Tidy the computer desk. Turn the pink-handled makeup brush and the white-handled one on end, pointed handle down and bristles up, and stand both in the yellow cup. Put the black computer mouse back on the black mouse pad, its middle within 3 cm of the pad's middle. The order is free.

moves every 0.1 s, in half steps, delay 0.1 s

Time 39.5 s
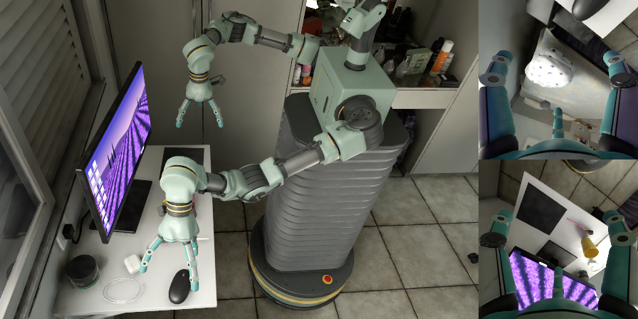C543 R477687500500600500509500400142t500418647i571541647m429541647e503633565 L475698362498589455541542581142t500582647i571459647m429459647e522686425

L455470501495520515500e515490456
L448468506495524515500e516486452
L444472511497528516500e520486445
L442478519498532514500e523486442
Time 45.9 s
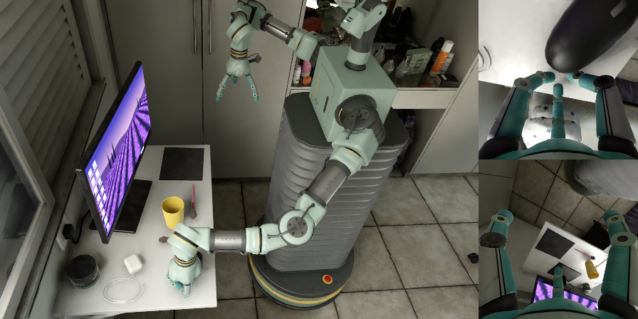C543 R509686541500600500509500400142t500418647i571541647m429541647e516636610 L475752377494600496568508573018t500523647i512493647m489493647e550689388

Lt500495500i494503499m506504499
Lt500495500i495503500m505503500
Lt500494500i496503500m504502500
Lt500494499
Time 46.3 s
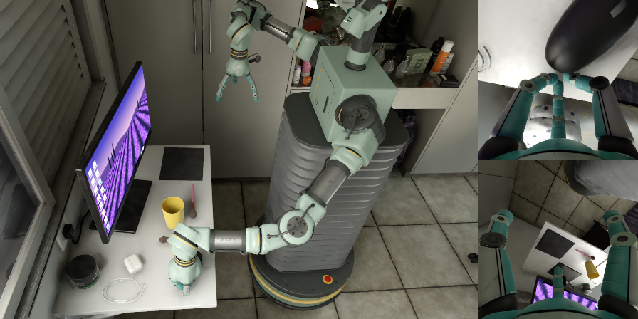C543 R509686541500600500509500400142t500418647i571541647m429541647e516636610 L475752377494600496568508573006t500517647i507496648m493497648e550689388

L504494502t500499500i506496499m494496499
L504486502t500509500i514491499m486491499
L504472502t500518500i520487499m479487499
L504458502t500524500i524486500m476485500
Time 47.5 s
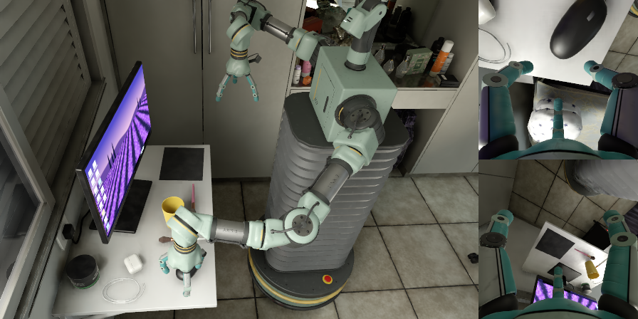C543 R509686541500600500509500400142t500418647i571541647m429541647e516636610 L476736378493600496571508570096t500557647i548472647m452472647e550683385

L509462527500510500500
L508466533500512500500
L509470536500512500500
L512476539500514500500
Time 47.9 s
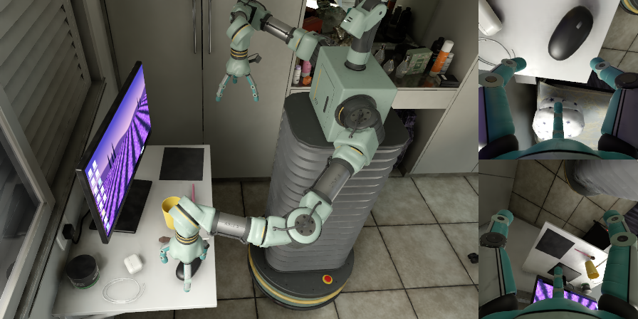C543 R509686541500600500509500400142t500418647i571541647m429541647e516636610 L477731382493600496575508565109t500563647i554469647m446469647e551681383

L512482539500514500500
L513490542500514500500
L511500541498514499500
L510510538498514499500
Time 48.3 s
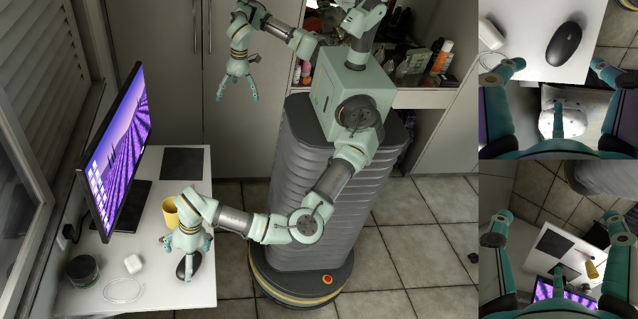C543 R509686541500600500509500400142t500418647i571541647m429541647e516636610 L478729388493600497580508559109t500563647i554469647m446469647e552680382

L508518533500512500500
L508522524500510500500
L506522516
L505516509500504500500
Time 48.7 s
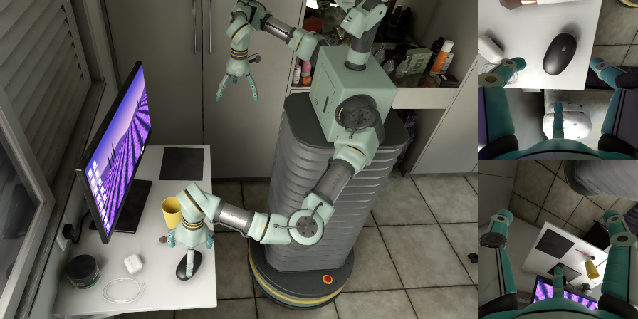C543 R509686541500600500509500400142t500418647i571541647m429541647e516636610 L479732393493600497584508554109t500563647i554469647m446469647e553682383

hold
L503500504
hold
hold
hold
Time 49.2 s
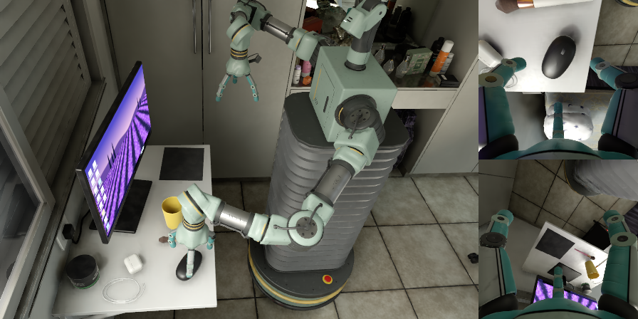C543 R509686541500600500509500400142t500418647i571541647m429541647e516636610 L480734393493600497584508553109t500563647i554469647m446469647e553683383

L502510501t500494500i496503500m504503500
L501526503500498500500
L501548503500496500500i496503500m504503500
L501560503t500499500m503501500
L499566502499496502500t500495500i493504500m507504500
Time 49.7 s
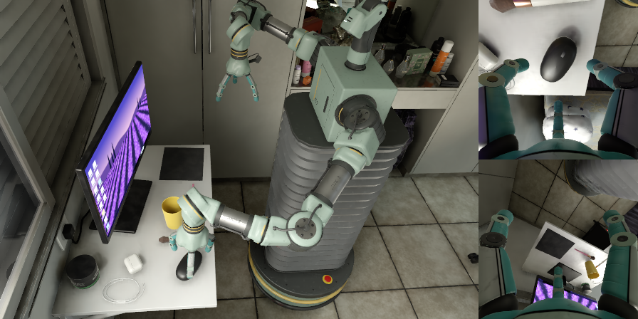C543 R509686541500600500509500400142t500418647i571541647m429541647e516636610 L479738393493600497584508554100t500557647i550471647m449471647e553685384

L502564501t500499500i495502500m505502500
L501554503t500498500i495502500m505503500
L502544501t500498500i495502500m504502500
L502528501i496503500m504503500
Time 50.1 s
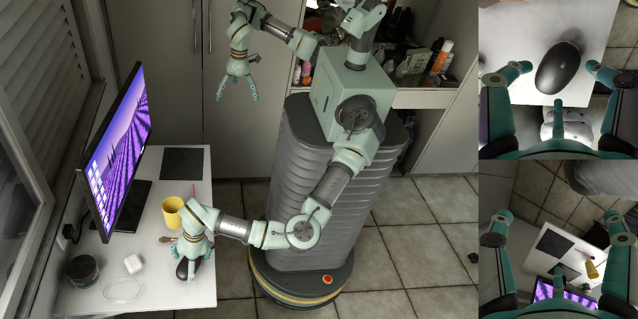C543 R509686541500600500509500400142t500418647i571541647m429541647e516636610 L479749393493600497583508555090t500555647i545474647m455474647e554690386

L502518501t500497500i496503500m504503500
Lt500496500i496503500m504503500
Lt500495500i496502500m504502500
Lt500495500i496502500m505502500
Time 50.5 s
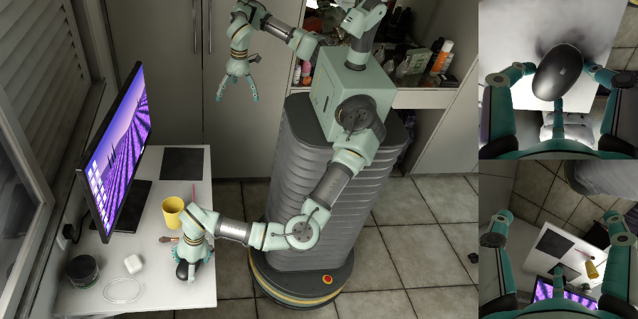C543 R509686541500600500509500400142t500418647i571541647m429541647e516636610 L479752393492600496583508555080t500551647i540477647m460477647e554692387

L504498502t500495500i496502500m504502500
Lt500495500i496502500m504502500
Lt500498500
L502498501t500494499i491505498m509505498
Lt500490498i485509496m514508496
Lt500489498i485509496m515508496
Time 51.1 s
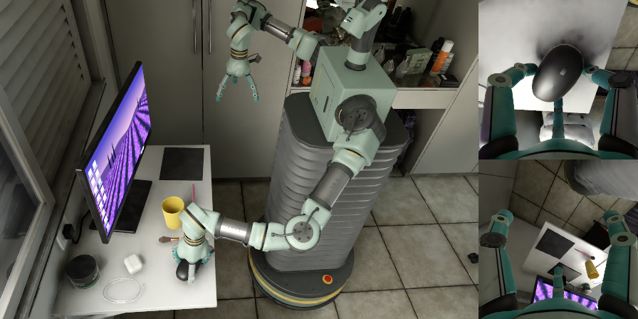C543 R509686541500600500509500400142t500418647i571541647m429541647e516636610 L479752393492600496583508555073t500546647i538478647m463479647e554692387

hold
Li485509497m513504498
hold
Lm513503498
hold
L501498503
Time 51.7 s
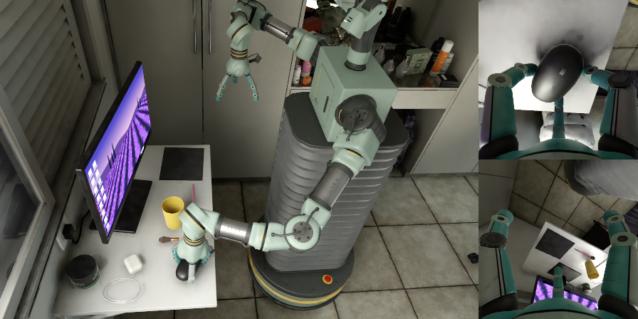C543 R509686541500600500509500400142t500418647i571541647m429541647e516636610 L479752393492600496583508555070t500544646i538478647m465481646e554692387

hold
Li485510497m513503498
L502498501
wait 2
L502486501
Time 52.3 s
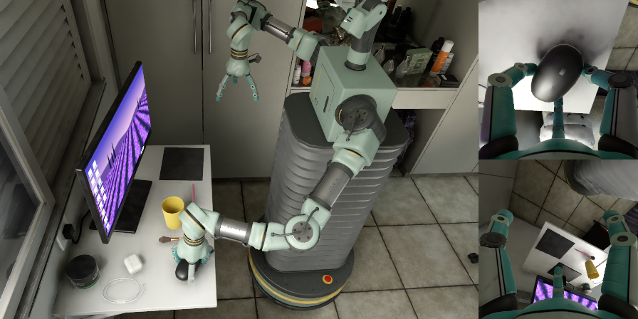C543 R509686541500600500509500400142t500418647i571541647m429541647e516636610 L479752393492600496583508555070t500544646i538478647m465480646e554692387

L503470504
L501446507499500497500
L499424515i483510496m512503498
L497404530501502498500e479464498
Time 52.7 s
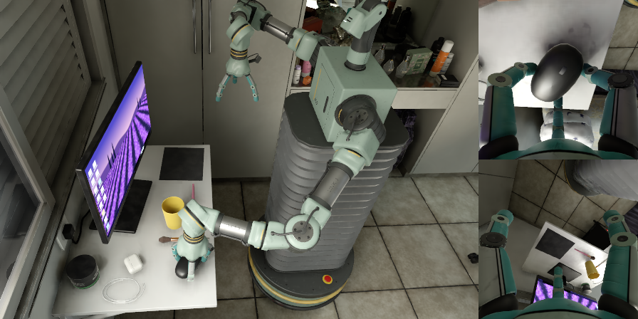C543 R509687541500600500509500400142t500418647i571541647m429541647e516636610 L479748394493600496583508555070t500544646i539478647m466480646e554691386

L496390545500504500500
L493390565500508500500
L489396582500510500500
L485408599500512500500
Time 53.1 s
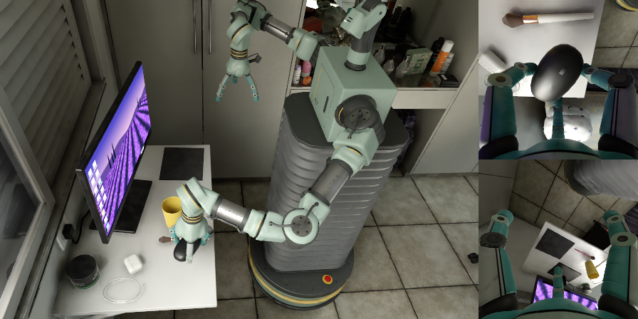C543 R509686541500600500509500400142t500418647i571541647m429541647e516636610 L478732401493600497584508553070t500544646i539478647m466480646e551684385

L483418614500514500500
L481428626500514500500
L481438635500514500500e430470557
L480450637500514500500
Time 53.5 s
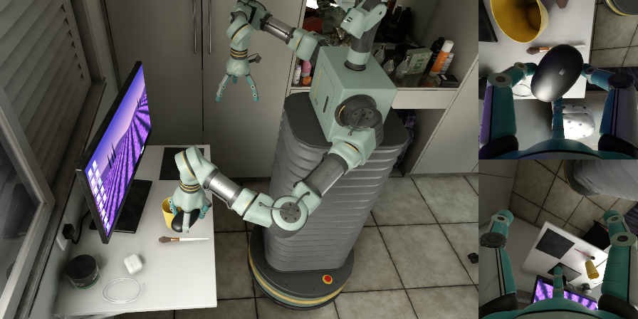C543 R509686541500600500509500400142t500418647i571541647m429541647e516636610 L475720418493600497588508547070t500544646i539478647m466480646e543677389

L480460637500514500500
L479470641501514498500
L480476643500512500500t501492499i484510496m512502497e430486590
L479484645502512501500
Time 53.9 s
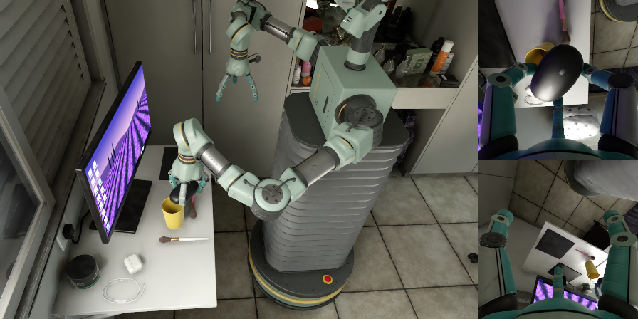C543 R509687541500600500509500400142t500418647i571541647m429541647e516636610 L471714439493600497591508540070t500544646i539478647m466480646e532673399

L480490643502512501500
L480498643502512501500
L479506645500514500500e448506617
L479514645500514500500t501492499i483508496m510502498e452514626
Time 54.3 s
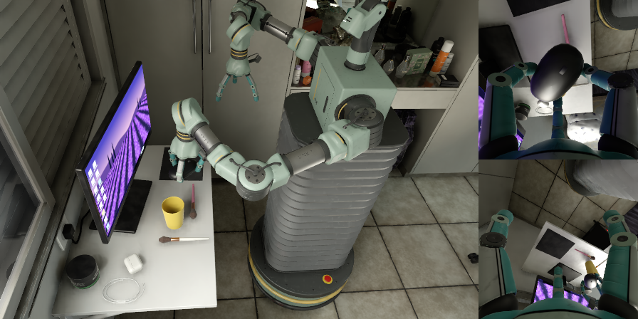C543 R509687541500600500509500400142t500418647i571541647m429541647e516636610 L468714462493600498594507535070t500544646i539479647m467480646e523671413

L480522643500514500500e461524630
L480530637502514501500
L484540630502514501500
L485552624502514501500
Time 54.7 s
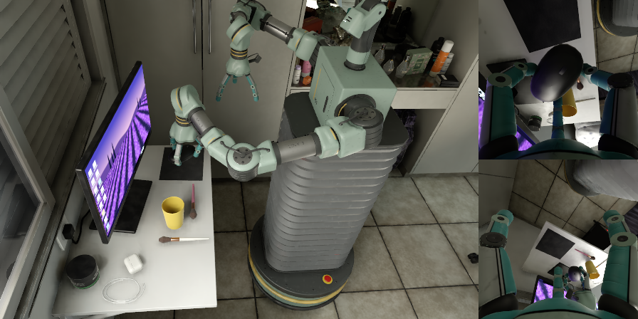C543 R509687541500600500509500400142t500418647i571541647m429541647e516636610 L464717484493600499596507527070t500544646i539478647m466479646e516673432

L486564616499514502500
L487576600499514502500
L491586582499512502500
L493586561
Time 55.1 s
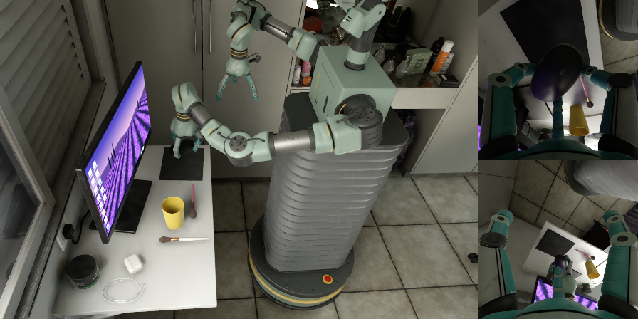C543 R509687541500600500509500400142t500418647i571541647m429541647e516636610 L461728502493600499598507520070t500544646i539478647m466479646e514678451

L498580541
L500556522502502501500
hold
hold
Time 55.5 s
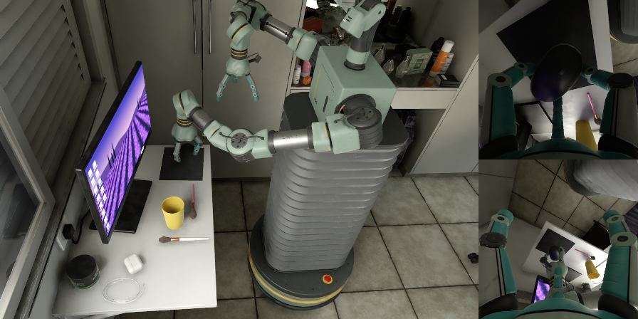C543 R509687541500600500509500400142t500418647i571541647m429541647e516636610 L460740509493600499598507518070t500544646i539478647m466479646e516684462

L503498499
hold
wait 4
L505494494
hold
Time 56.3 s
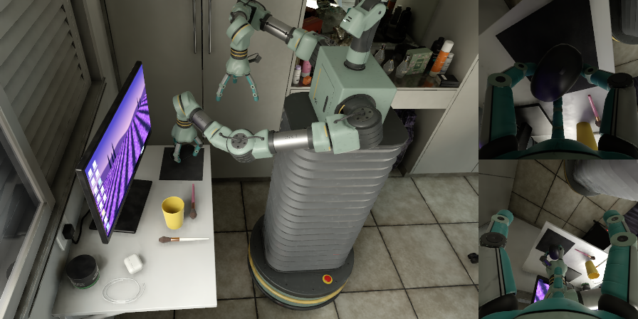C543 R509687541500600500509500400142t500418647i571541647m429541647e516636610 L460741510493600500598507517070t500544646i539478647m466479646e517685462

hold
hold
hold
L504508497
L504520497499500502500
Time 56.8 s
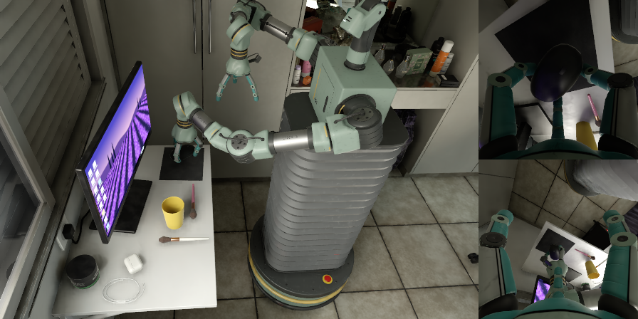C543 R509687541500600500509500400142t500418647i571541647m429541647e516636610 L460741509493600500598507517070t500544646i539478647m466479646e517685462

L504536497
L503546499t501495499i487506497m508501498
L503544499501502503500t500498500i496502500m503501500
L504538497t500501500i501500500m499500500
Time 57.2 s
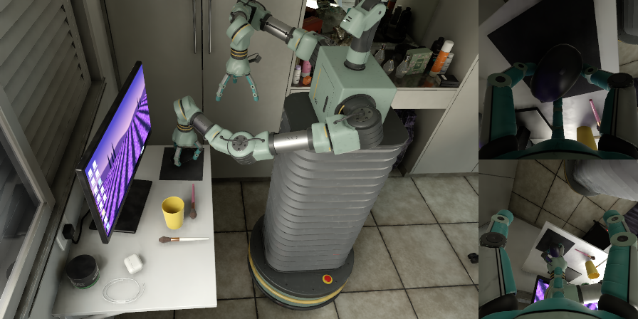C543 R509687541500600500509500400142t500418647i571541647m429541647e516636610 L460747509492600499598508517070t500544646i539478647m466479646e518687463

L504524497t500502500i502499500m498499500
L504516495t500504500i502499500m497498500
Lt500505500i504498500m496497500
Lt500505500i504498500m493496500
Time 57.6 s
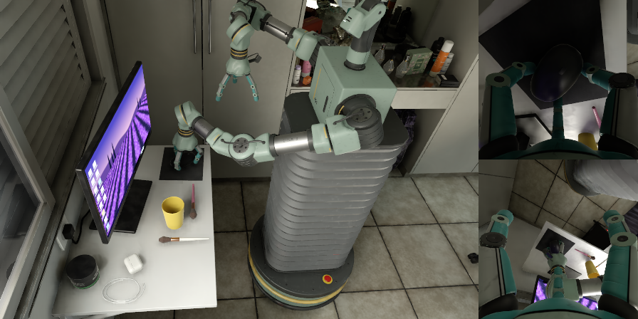C543 R509687541500600500509500400142t500418647i571541647m429541647e516636610 L460751509491600500598509516076t500547646i541477647m463478646e519690463

Lt500502500i502499499
Lt500501500
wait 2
L503480499t500506500i505496500m494497500
L504462497
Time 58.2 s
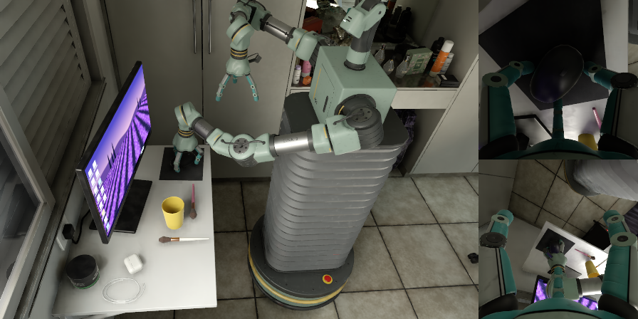C543 R509687541500600500509500400142t500418647i571541647m429541647e516636610 L460752509491600500598509516084t500550646i544475646m457475646e519690463

L503440495500498500500
L503426488501496498500t500494500i495503500m505503500
L504410478504492497500t500487500i489507500m510507500
L505400462505490498500t500487500m510507500
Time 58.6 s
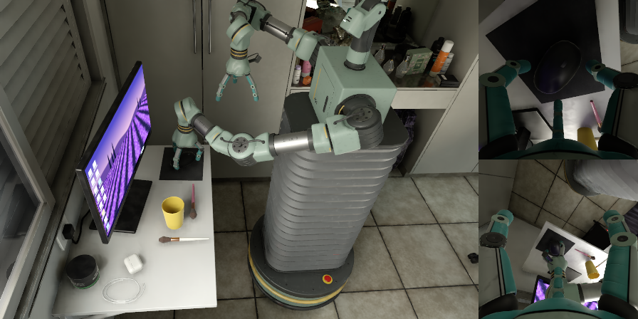C543 R509687541500600500509500400142t500418647i571541647m429541647e516636610 L460745509492600500598508517094t500555646i547472646m453472646e518688461

L505400440508486497500t500488500i490506500m510506500
L504406422508484497500t500489500i490506500m510506500
L503416402508482497500t500489500i490506500m510506500
L503424388508482497500t500499500i498501500m502501500
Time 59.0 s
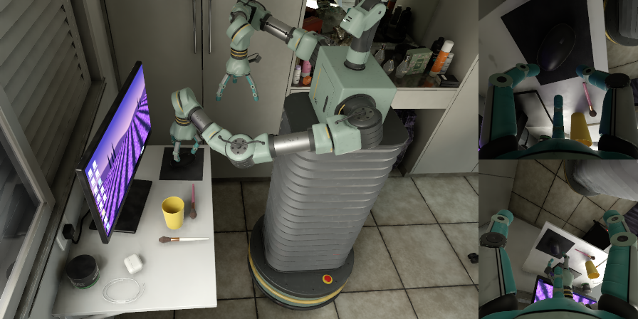C543 R509687541500600500509500400142t500418647i571541647m429541647e516636610 L460730502493600502597507524063t500539647i535480646m465480647e515682452

L503436379508484497500t500495499i494504499m507503499
L505446376508484497500t500499500i499501500m502500500e510478405
L504456368506486496500t500494499i494503499m506503499e519484405
L504462364506484496500t500498501i498501501m502501501e525486408
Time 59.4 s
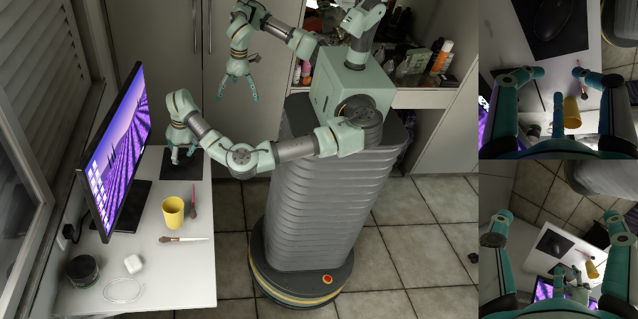C543 R509687541500600500509500400142t500418647i571541647m429541647e516636610 L460720484494600506594504533049t500532646i528484646m472484646e516677435

L503470361506486496500t500498499i496502499m503502499e527488411
L504478364508484497500t500494498i492505497m509505497e528492418
L503486361508486497500t500500501i500500501m499500500e532498424
L504496360508484497500t500501501i502499501m498499501
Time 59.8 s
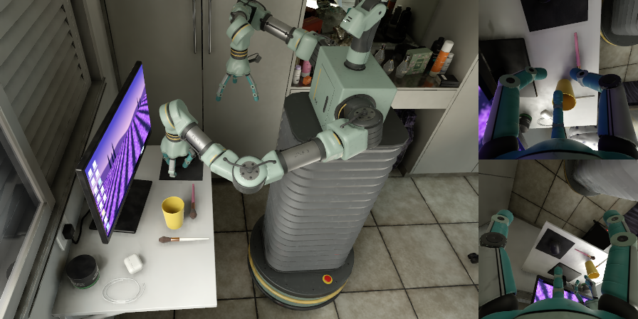C543 R509687541500600500509500400142t500418647i571541647m429541647e516636610 L460715463495599509591501541040t500529645i524486645m476486645e520675420

L503504361506484496500
L503514366506484496500
L502528372508484497500
L502544377508482497500
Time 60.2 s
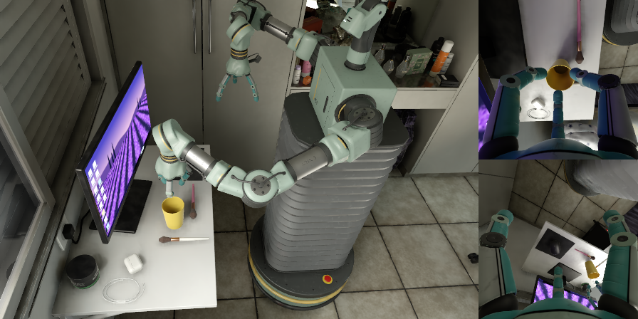C543 R509686541500600500509500400142t500418647i571541647m429541647e516636610 L460715442496599513588498548043t500529646i525486646m475485646e526675408

L503560393508484497500
L502570412505486498500
L504576437
L502570459501494498500
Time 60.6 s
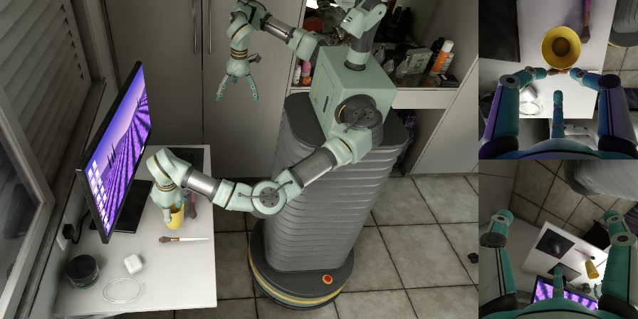C543 R509687541500600500509500400142t500418647i571541647m429541647e516636610 L460724424496598517583493555043t500530646i526485646m475485646e531679403

L504550478
L503526490500498500500
hold
hold
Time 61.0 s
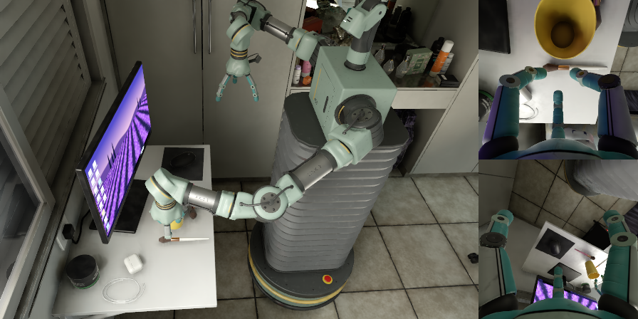C543 R509687541500600500509500400142t500418647i571541647m429541647e516636610 L460733418497598518581492558043t500530646i526485646m475485646e533683403

hold
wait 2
L503498504
L504498506
hold
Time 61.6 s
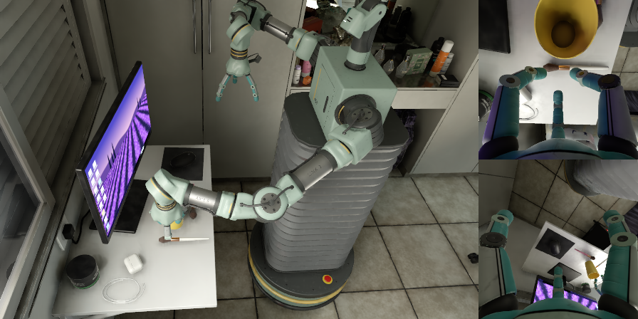C543 R509687541500600500509500400142t500418647i571541647m429541647e516636610 L460734418496598518581493558043t500530646i526485646m475485646e533683403

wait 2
L502496501
hold
L502498501
L503512504t500497499i496502499m504503499
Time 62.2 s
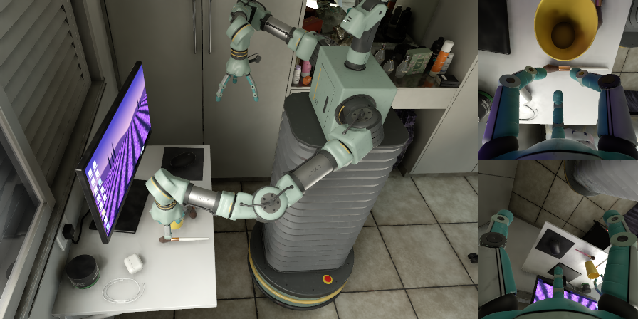C543 R509687541500600500509500400142t500418647i571541647m429541647e516636610 L460734419496598518581493558043t500530646i526485646m475485646e533683403

L502528505t500498500i499501500m501501500
L503548508t500497499i496502499m503502499e498530523
L503560508501502503500t500501501i501499501m499499501
L504566506t500501501
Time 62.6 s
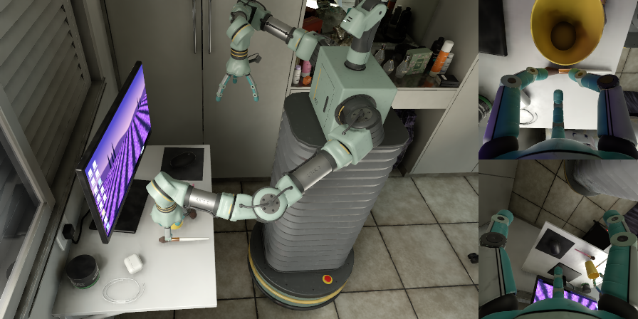C543 R509687541500600500509500400142t500418647i571541647m429541647e516636610 L460739419496598518581493558038t500527646i523487646m477487646e533685404

L502566505t500498501i498501501m502501501
L503554504t500495500i496502500m504502500
L503542504t500494500i495503500m505503500
L504526502t500494500i495503500m505503500
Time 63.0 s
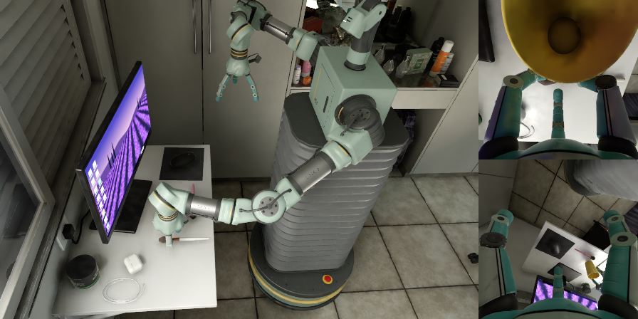C543 R509686541500600500509500400142t500418647i571541647m429541647e516636610 L459749420495598518582493557034t500525647i522487647m478487647e533691407

L504516502t500495500i496503500m504503500
L502506501t500495500i495503500m505503500
Lt500495500i495503500m505503500
L502498501t500495500i495503500m505503500
